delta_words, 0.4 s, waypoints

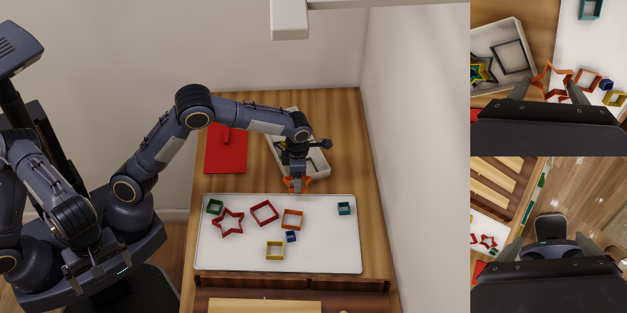R -377 1048 606, 0 100 0, -85 0 -53, 110. L 95 1277 1050, 0 100 0, -4 0 -100, 76. Base. Camera 1358, -6 74 67, 100 8 0

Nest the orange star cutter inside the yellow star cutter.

R right 0 tipaway 0 L left 2 away 153 ccw 1 close 5 B500500500
